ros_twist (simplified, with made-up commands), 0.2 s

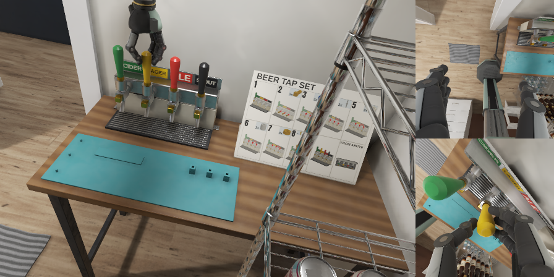R 646 -273 274, -2 0 -100, 76 -66 -1, 28, tips 0 -21 145, 23 15 146, 0 24 148, -23 15 145. L 537 145 543, 0 0 -100, 0 -100 0, 126, tips 0 76 145, 23 -74 147, 0 -74 147, -23 -74 147. Base. Camera -111 -552 671, 75 5 -66, 17 -98 12

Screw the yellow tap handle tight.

right_twist: {linear: {x: 0.004, y: -0.005, z: 0.001}, angular: {x: 0.00, y: 0.01, z: 0.55}}
right_gripper: {position: 0.030}
right_thumb: {thumb_x: 0.000, thumb_y: -0.008, thumb_z: 0.001}
right_index: {index_x: 0.000, index_y: 0.013, index_z: 0.000}
right_middle: {middle_x: 0.000, middle_y: 0.006, middle_z: 0.003}
right_ring: {ring_x: 0.000, ring_y: 0.007, ring_z: 0.000}
left_twist: {linear: {x: 0.000, y: 0.000, z: 0.000}, angular: {x: 0.00, y: 0.00, z: 0.00}}
left_gripper: {position: 0.126}
left_thumb: {thumb_x: 0.000, thumb_y: 0.000, thumb_z: 0.000}
left_index: {index_x: 0.000, index_y: 0.000, index_z: 0.000}
left_middle: {middle_x: 0.000, middle_y: 0.000, middle_z: 0.000}
left_ring: {ring_x: 0.000, ring_y: 0.000, ring_z: 0.000}
cmd_vel: {linear: {x: 0.000, y: 0.000}, angular: {z: 0.00}}
